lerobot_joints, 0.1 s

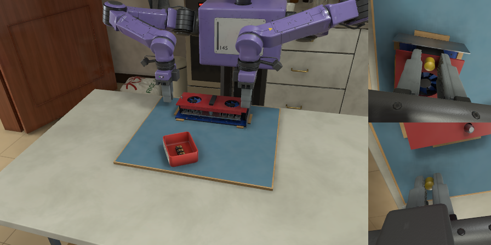R joints 119 63 62 128 -51 -97 1, 396 -217 38, 0 0 -100, 100 0 0, 13. L joints 122 32 65 110 -39 -90 6, 437 78 77, 0 0 -100, 100 0 0, 25. Torso joints 633. Base. Camera 1385 177 610, -79 -27 -54, -29 95 -5
{"right_j1.pos": 119.4, "right_j2.pos": 63.5, "right_j3.pos": 62.2, "right_j4.pos": 128.3, "right_j5.pos": -50.8, "right_j6.pos": -97.5, "right_j7.pos": 0.7, "right_grip.pos": 14, "left_j1.pos": 122.3, "left_j2.pos": 31.6, "left_j3.pos": 65.3, "left_j4.pos": 110.1, "left_j5.pos": -39.3, "left_j6.pos": -89.9, "left_j7.pos": 5.6, "left_grip.pos": 26, "t1.pos": 632.9, "forward.pos": 0.0, "left.pos": 0.0, "turn_left.pos": 0.0}

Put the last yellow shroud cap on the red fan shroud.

{"right_j1.pos": 124.3, "right_j2.pos": 57.3, "right_j3.pos": 64.6, "right_j4.pos": 123.7, "right_j5.pos": -41.6, "right_j6.pos": -100.8, "right_j7.pos": 2.6, "right_grip.pos": 0, "left_j1.pos": 122.2, "left_j2.pos": 31.6, "left_j3.pos": 65.2, "left_j4.pos": 110.1, "left_j5.pos": -39.4, "left_j6.pos": -89.7, "left_j7.pos": 5.6, "left_grip.pos": 26, "t1.pos": 632.9, "forward.pos": 0.0, "left.pos": 0.0, "turn_left.pos": 0.0}
